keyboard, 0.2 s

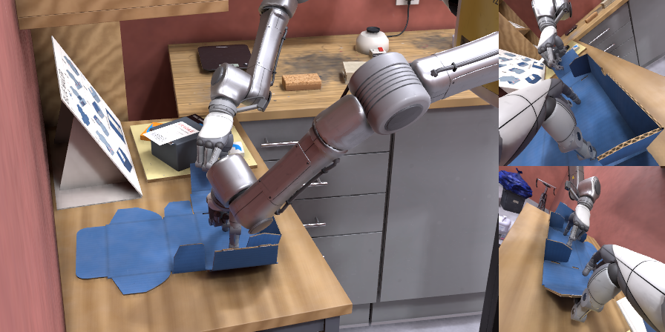R -81 869 1558, -7 97 -23, -28 -24 -93, 26, tips 15 21 122, 17 79 123, 7 47 80, -11 44 71. L -45 895 1347, -1 100 1, 22 1 -98, 63, tips 10 4 133, 16 -104 135, 7 -47 70, -11 -46 62. Base. Camera 911, 0 47 88, 100 1 0

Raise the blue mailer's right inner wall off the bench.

R> d3 r22 s16 q5 x3 L> x15 thumb 0 2 0 index 0 -1 0 middle 0 0 1 ring 0 1 2
